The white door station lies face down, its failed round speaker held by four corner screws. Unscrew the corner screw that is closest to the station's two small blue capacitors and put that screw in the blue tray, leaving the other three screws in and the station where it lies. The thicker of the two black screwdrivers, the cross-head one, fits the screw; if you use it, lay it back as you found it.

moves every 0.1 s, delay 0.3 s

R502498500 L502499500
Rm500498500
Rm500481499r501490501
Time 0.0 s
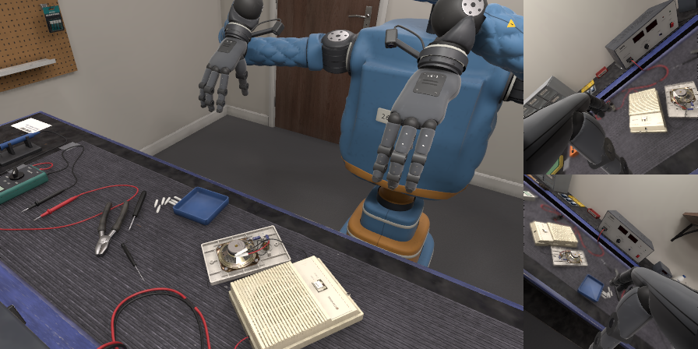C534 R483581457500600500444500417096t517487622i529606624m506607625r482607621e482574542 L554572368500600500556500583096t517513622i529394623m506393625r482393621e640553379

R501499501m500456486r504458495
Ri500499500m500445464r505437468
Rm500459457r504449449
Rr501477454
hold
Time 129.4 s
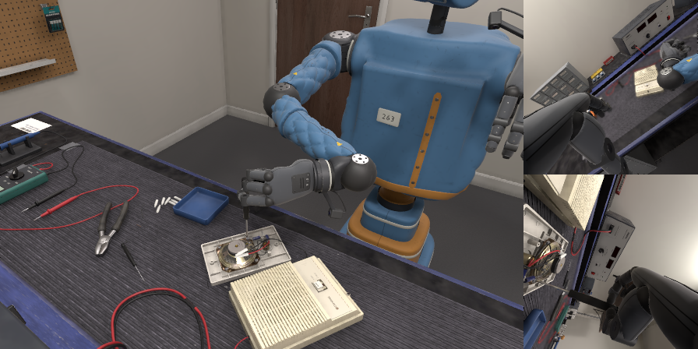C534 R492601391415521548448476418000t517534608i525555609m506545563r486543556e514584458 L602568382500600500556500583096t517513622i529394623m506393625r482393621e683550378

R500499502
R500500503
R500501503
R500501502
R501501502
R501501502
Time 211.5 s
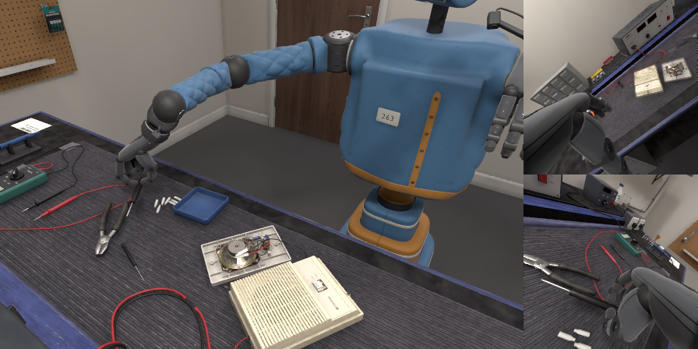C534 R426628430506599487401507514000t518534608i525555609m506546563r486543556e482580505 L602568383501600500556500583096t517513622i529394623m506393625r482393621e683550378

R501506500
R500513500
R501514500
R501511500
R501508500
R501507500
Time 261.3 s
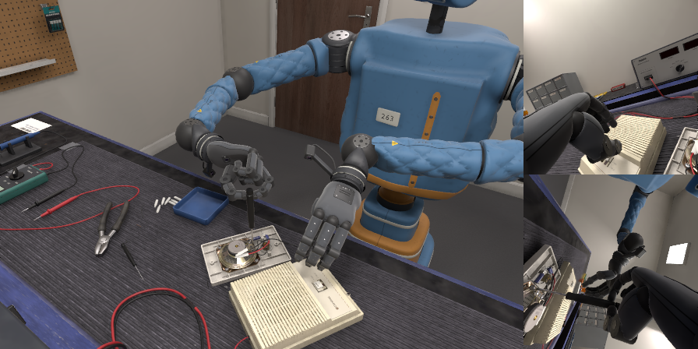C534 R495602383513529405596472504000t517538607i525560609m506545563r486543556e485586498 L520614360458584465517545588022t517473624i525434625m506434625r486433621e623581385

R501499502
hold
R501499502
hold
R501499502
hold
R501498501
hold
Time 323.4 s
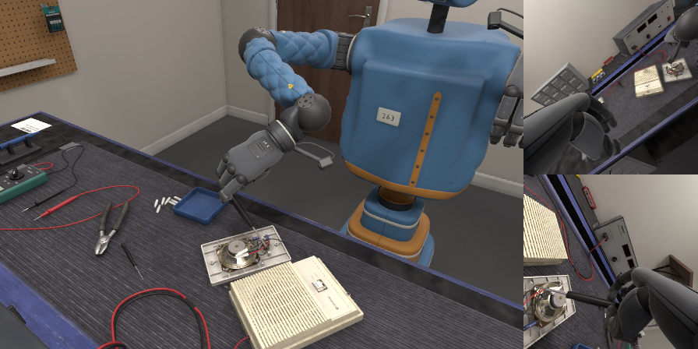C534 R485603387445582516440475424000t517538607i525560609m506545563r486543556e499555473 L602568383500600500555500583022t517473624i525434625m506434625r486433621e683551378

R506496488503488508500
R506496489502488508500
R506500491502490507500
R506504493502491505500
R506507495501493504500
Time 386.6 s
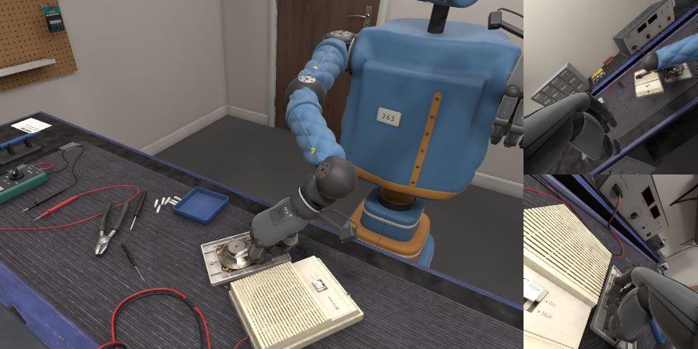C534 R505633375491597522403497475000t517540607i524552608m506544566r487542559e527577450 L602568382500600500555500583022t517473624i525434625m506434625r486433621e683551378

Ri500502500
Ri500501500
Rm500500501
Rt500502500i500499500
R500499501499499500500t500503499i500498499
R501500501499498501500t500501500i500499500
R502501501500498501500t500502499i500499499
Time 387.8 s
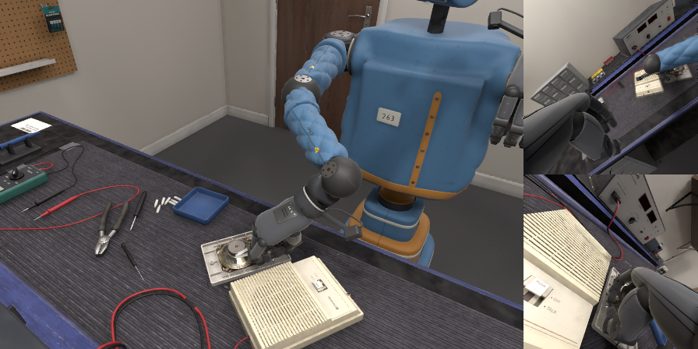C534 R506633375488597519404494472000t517536607i525558608m506544574r487540566e525577451 L602568382500600500555500583022t517473624i525434625m506434625r486433621e683551378

Rt500498501
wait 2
R500499502
R500500502
R500501502
R500501502
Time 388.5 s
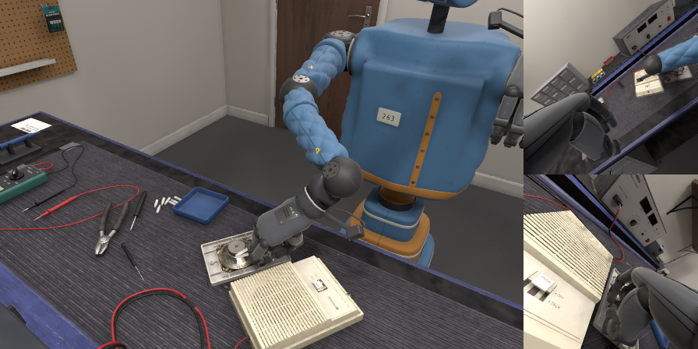C534 R506633375487597519405493470001t517534608i525558608m506544575r487540567e524577452 L602568382500600500555500583022t517473624i525434625m506434625r486433621e683551378

hold
hold
R500499503500500499500
R499499503
R499499503501500498500
R499499502501500498500
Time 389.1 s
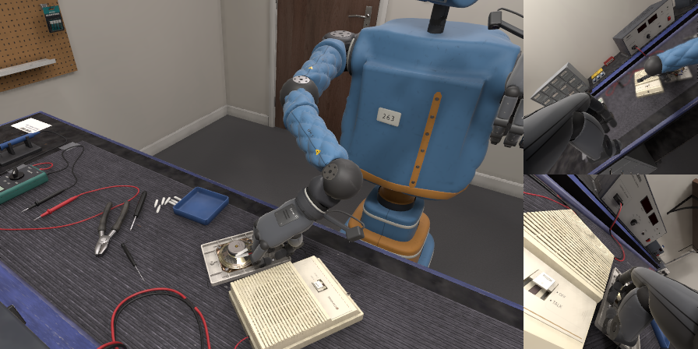C534 R506634375487597519405493470001t517534608i525558608m506544575r487540567e524578452 L602568383500600500555500583022t517473624i525434625m506434625r486433621e683551378

R500499502501500499500
hold
Rt499500500
hold
Rt500502500i500498500
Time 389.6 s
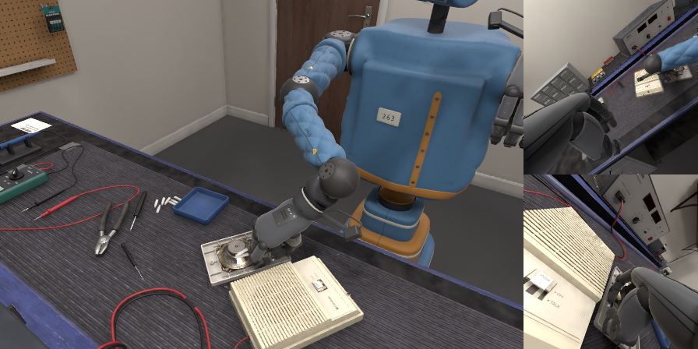C534 R506634375490597520405496470001t517534608i525558608m506544575r487540567e524578452 L602568383500600500555500583022t517473624i525434625m506434625r486433621e683551378

Rt501502499m500500499r500500499
Rm500500497r500500497
Rt500502500
Rm500500497r500500497
Rt500499500m500500502r500500502
Rt500500499i500498500m500500501r500500501
Rt500500501i500500501m500500503r500500503
Rt500500501
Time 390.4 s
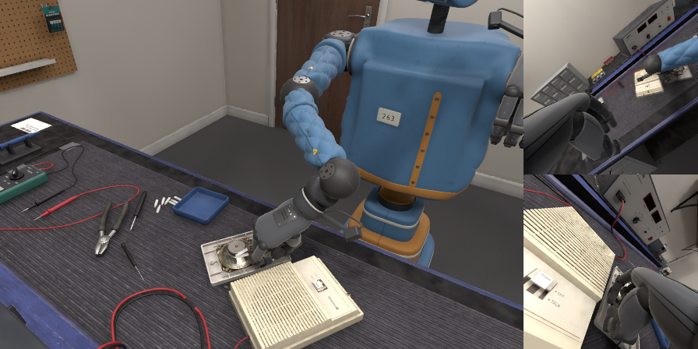C534 R506634375490597520405496470000t517537607i525557608m506544572r487541564e524578452 L602568382500600500555500583022t517473624i525434625m506434625r486433621e683551378

Ri500501500
hold
hold
hold
hold
hold
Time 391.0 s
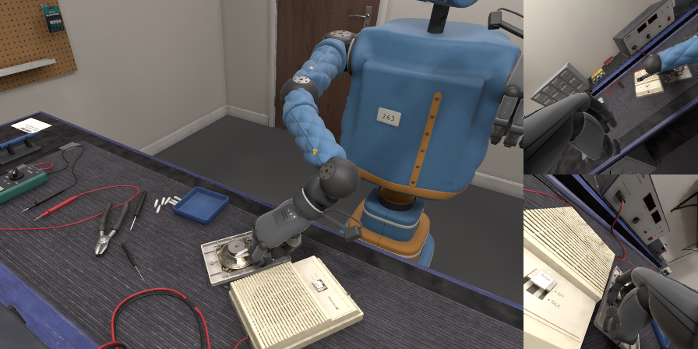C534 R506634375490597520405496470000t517536608i525556609m506544575r487540567e524578452 L602568383500600500555500583022t517473624i525434625m506434625r486433621e683551378

Rt500501499i500499499m500500499
Rt500502499i500498499m500500498r500500498
Rm500500497r500500497
Rm500500497r500500497
Rm500500502r500500501
Rm500500501r500500501
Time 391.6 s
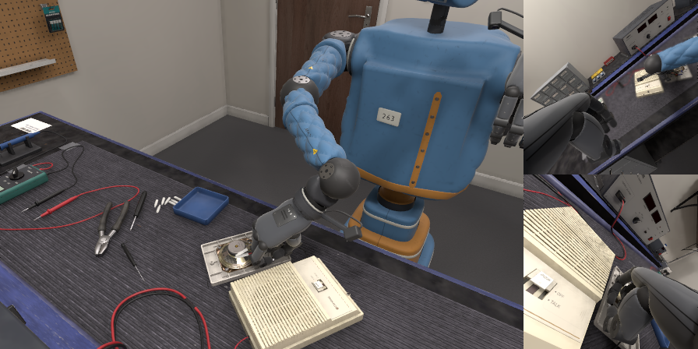C534 R506634375490597520405496470000t517537607i525556608m506544574r487540566e524578452 L602568382500600500555500583022t517473624i525434625m506434625r486433621e683551378

Rm500500499r500500499
Rm500500497
R500498502r500500498
R500497502
Rm500500499
R499496502t500499501i500501501m500500504r500500504
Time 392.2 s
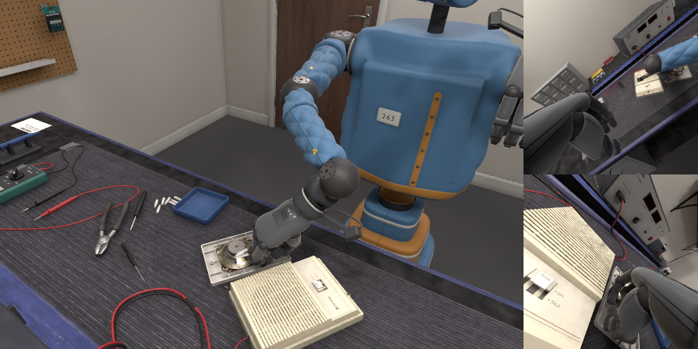C534 R506634375490597520405496470000t517538607i525555608m506544572r487541564e524578452 L602568382500600500555500583022t517473624i525434625m506434625r486433621e683551378

hold
R500497502
hold
hold
R500499502500504500500t500496500i500504500
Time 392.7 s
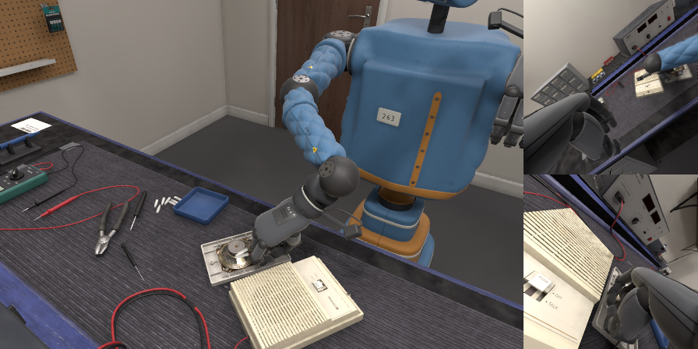C534 R506633375490597520405496470000t517538607i525555608m506544573r487540565e524577452 L602568382500600500555500583022t517473624i525434625m506434625r486433621e683551378

R501498502500509500500t500495500
R502498502499510500500
R502499502499509501500
R500499503500506501500i500501500
R500498503
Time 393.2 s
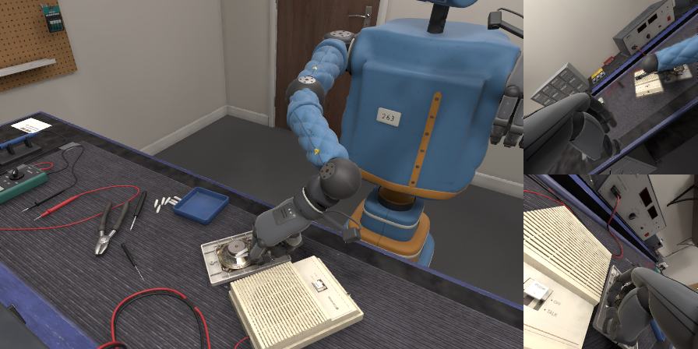C534 R506633375492597521403496478001t517534608i525559609m506544575r487541567e527577450 L602568382500600500555500583022t517473624i525434625m506434625r486433621e683551378

hold
hold
R499499503500501499500
R499500504501501497500
R500501505501501497500
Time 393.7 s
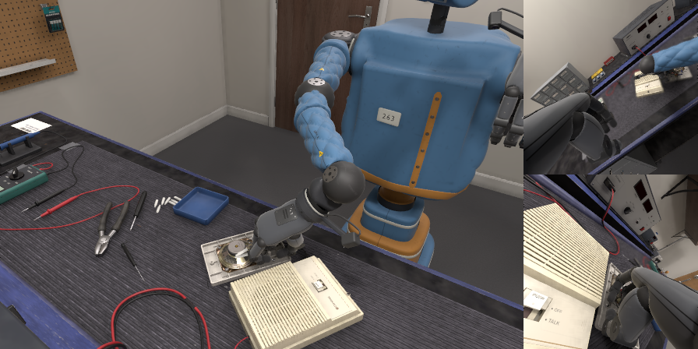C534 R506633375492597521401496485003t517532608i525560609m506544575r487541567e533578448 L602568382500600500555500583022t517473624i525434625m506434625r486433621e683551378

R500500504501501497500
R500499504
hold
hold
hold
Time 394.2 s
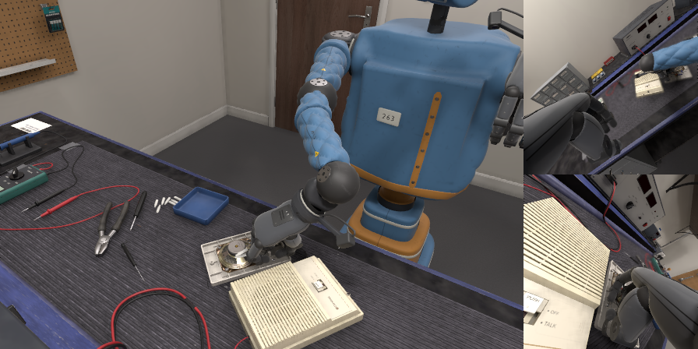C534 R506634376497597523401500487003t517532608i525560609m506544575r487541567e534578448 L602568382500600500555500583022t517473624i525434625m506434625r486433621e683551378

hold
hold
R501499503
R502499504
R503499504
R503498504
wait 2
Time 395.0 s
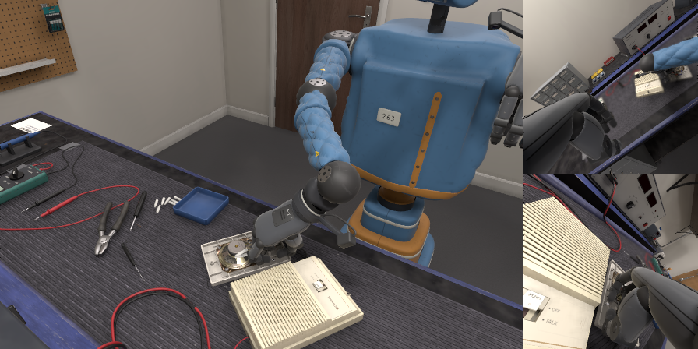C534 R507634376497597523401500486003t517532608i525560609m506544575r487541567e533578448 L602568382500600500555500583022t517473624i525434625m506434625r486433621e683551378

R500499503
hold
hold
hold
R501498503500502500500
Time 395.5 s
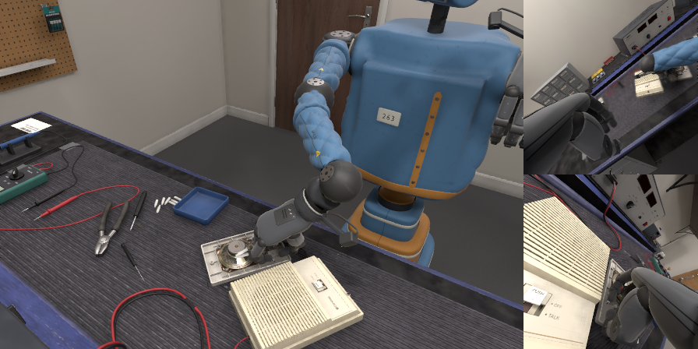C534 R507634376497597523401500486003t517532608i525560609m506544575r487541567e532578448 L602568382500600500555500583022t517473624i525434625m506434625r486433621e683551378

R501498504500503500500
R502499504500503500500
R501499504500503500500
hold
R500498503
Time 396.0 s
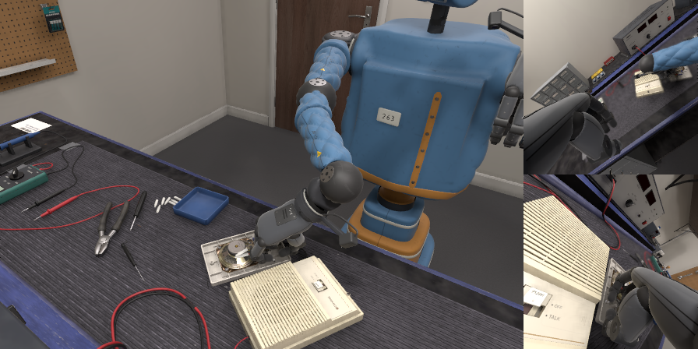C534 R508634377498597523401500489003t517532608i525560609m506544575r487541567e534578448 L602568382500600500555500583022t517473624i525434625m506434625r486433621e683551378

hold
hold
R498498502500501500500
R497498501500502500500
R498499501500502500500
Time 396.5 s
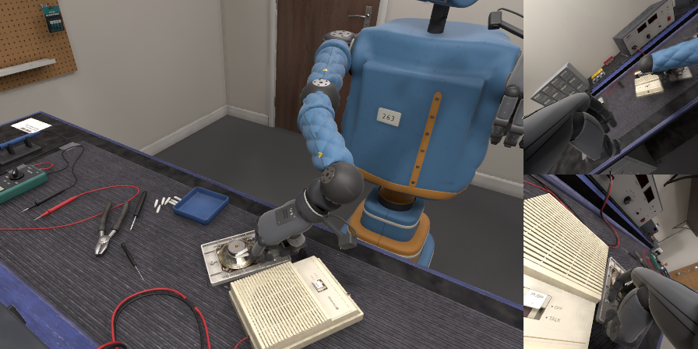C534 R508634377498597524400500492003t517532608i525560609m506544575r487541567e535578447 L602568382500600500555500583022t517473624i525434625m506434625r486433621e683551378

R500499503e527501494
R501498504499501500500e515501497
R500498505e505502498
R499498505e500502499
Re498501499
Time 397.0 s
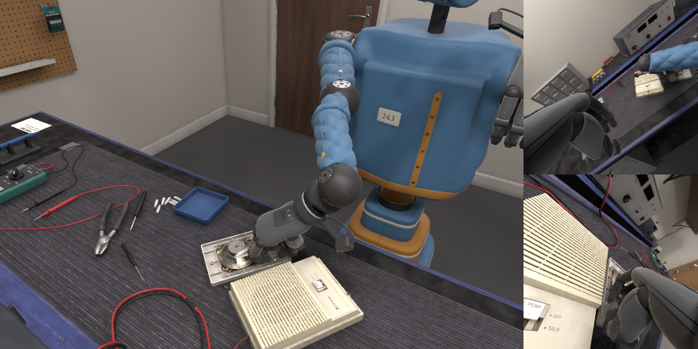C534 R507634376499597524400501494003t517532608i525560609m506544575r487541567e546578444 L602568382500600500555500583022t517473624i525434625m506434625r486433621e683551378

R501499504500500500500
hold
hold
hold
hold
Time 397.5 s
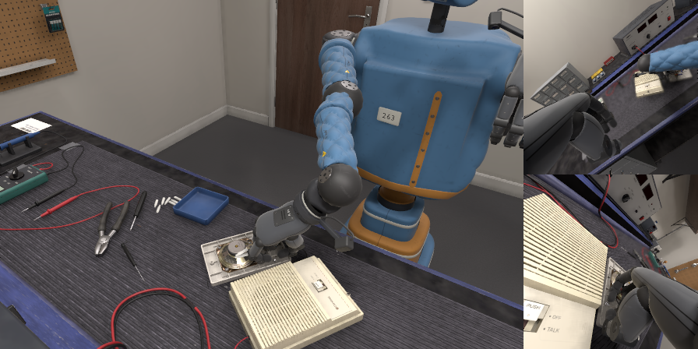C534 R507634376499597523400501495003t517532608i525560609m506544575r487541567e548578444 L602568382500600500555500583022t517473624i525434625m506434625r486433621e683551378

R500496503499499500500e479494503
R499494504498499500500e463488507
R498492506e472491506
R500493505499500499500
R501495503
R500497502499500500500
hold
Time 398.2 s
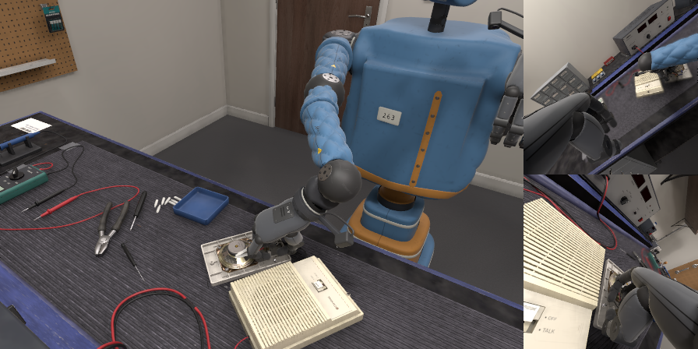C534 R507632376499598522400500494003t517532608i525560609m506544575r487541567e537574447 L602568383500600500555500583022t517473624i525434625m506434625r486433621e683551378

hold
R500498504
hold
R500497503 L500500502e498505498
Re500503499 L499504501e492515495
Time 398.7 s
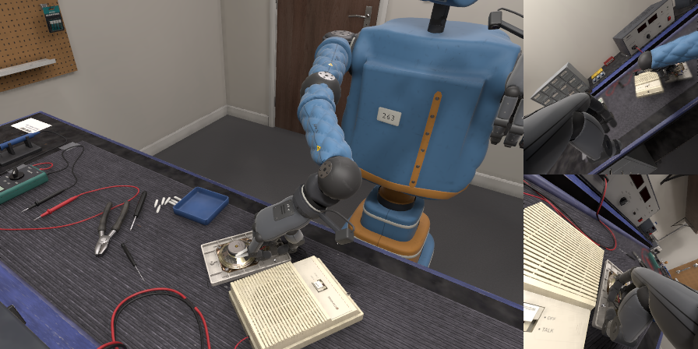C534 R507631376499598521400500494003t517532608i525560609m506544575r487541567e535574447 L602568382500600500555500583022t517473624i525434625m506434625r486433621e683551378

Re493505499 L499509501e488524492
Re489506499 L499513501e487529491
Re488506499 L499515501e487529492
Re489507499 L500515502e488529492
Re491508498 L500514502e488527493
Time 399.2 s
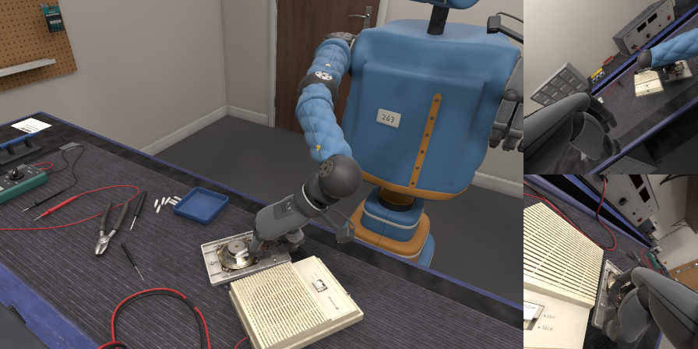C534 R507631376499598521400500494003t517532608i525560609m506544575r487541567e533574447 L602569382500600500555500583022t517473624i525434625m506434625r486433621e681556376

R500498503e494507498 L500512502e489523494
Re497506498 L500509503e493517496
R500499503 L501504503e497508498
hold
hold
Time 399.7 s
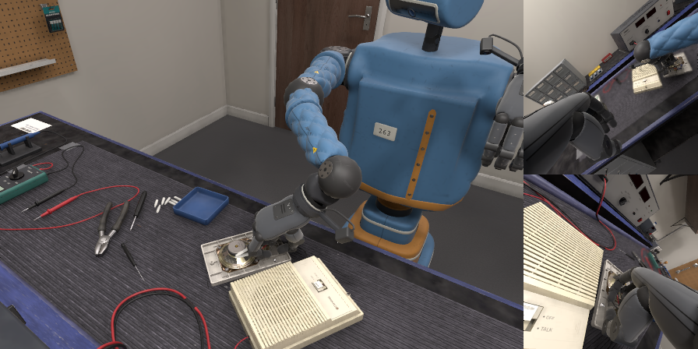C534 R507631376499598521400500494003t517532608i525560609m506544575r487541567e526577447 L602579382500600500555500583022t517473624i525434625m506434625r486433621e675571372

R500499502
hold
hold
R500501500500503500500
R500502498499506499500
R500503498499506499500
